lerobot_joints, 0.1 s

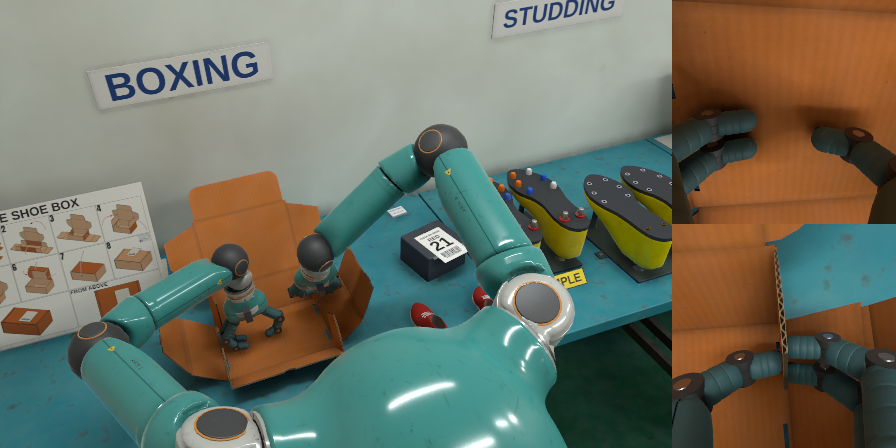R joints 133 41 -120 107 -108 58 19, 553 -84 55, 48 -13 -87, -15 -99 7, 0, tips 0 -8 129, 12 7 129, -12 7 131. L joints 96 46 -73 90 -95 79 -33, 524 72 4, 0 -9 -100, -13 -99 9, 38, tips 0 28 129, 12 -27 130, -12 -27 130. Torso joints 415. Base. Camera -354 250 949, 74 -32 -59, -44 -90 -6
{"right_j1.pos": 133.0, "right_j2.pos": 41.2, "right_j3.pos": -119.6, "right_j4.pos": 107.2, "right_j5.pos": -108.1, "right_j6.pos": 58.3, "right_j7.pos": 19.0, "right_grip.pos": 0, "right_thumb_x.pos": 0.0, "right_thumb_y.pos": -8.1, "right_thumb_z.pos": 128.5, "right_index_x.pos": 11.5, "right_index_y.pos": 7.0, "right_index_z.pos": 129.0, "right_middle_x.pos": -11.5, "right_middle_y.pos": 6.8, "right_middle_z.pos": 131.2, "left_j1.pos": 95.5, "left_j2.pos": 45.9, "left_j3.pos": -73.5, "left_j4.pos": 90.2, "left_j5.pos": -94.9, "left_j6.pos": 79.3, "left_j7.pos": -32.8, "left_grip.pos": 30, "left_thumb_x.pos": 0.0, "left_thumb_y.pos": 28.4, "left_thumb_z.pos": 129.4, "left_index_x.pos": 11.5, "left_index_y.pos": -27.1, "left_index_z.pos": 130.5, "left_middle_x.pos": -11.5, "left_middle_y.pos": -27.2, "left_middle_z.pos": 130.3, "t1.pos": 414.8, "forward.pos": 0.0, "left.pos": 0.0, "turn_left.pos": 0.0}

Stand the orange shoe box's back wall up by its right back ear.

{"right_j1.pos": 131.0, "right_j2.pos": 34.9, "right_j3.pos": -118.9, "right_j4.pos": 99.3, "right_j5.pos": -95.0, "right_j6.pos": 63.9, "right_j7.pos": 10.6, "right_grip.pos": 0, "right_thumb_x.pos": 0.0, "right_thumb_y.pos": 6.6, "right_thumb_z.pos": 118.4, "right_index_x.pos": 11.5, "right_index_y.pos": -6.7, "right_index_z.pos": 122.1, "right_middle_x.pos": -11.5, "right_middle_y.pos": -6.2, "right_middle_z.pos": 121.2, "left_j1.pos": 94.7, "left_j2.pos": 45.7, "left_j3.pos": -73.6, "left_j4.pos": 89.4, "left_j5.pos": -94.8, "left_j6.pos": 78.5, "left_j7.pos": -34.0, "left_grip.pos": 35, "left_thumb_x.pos": 0.0, "left_thumb_y.pos": 28.7, "left_thumb_z.pos": 129.8, "left_index_x.pos": 11.5, "left_index_y.pos": -29.5, "left_index_z.pos": 133.6, "left_middle_x.pos": -11.5, "left_middle_y.pos": -35.9, "left_middle_z.pos": 135.4, "t1.pos": 413.3, "forward.pos": 0.0, "left.pos": 0.1, "turn_left.pos": 0.0}
